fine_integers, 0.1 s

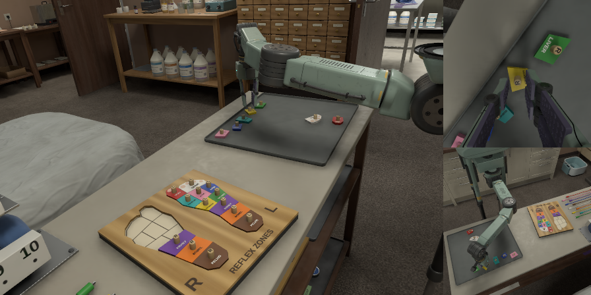R 794 -316 54, 0 0 -100, -82 -57 0, 24. Base. Camera 313 778 503, 43 -77 -47, -89 -46 -7
79449,-31642,5422,-27802,14608,18,2369,0,0,0

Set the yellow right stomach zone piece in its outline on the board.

79407,-31507,4522,-27801,14610,22,2369,-10,-7,1
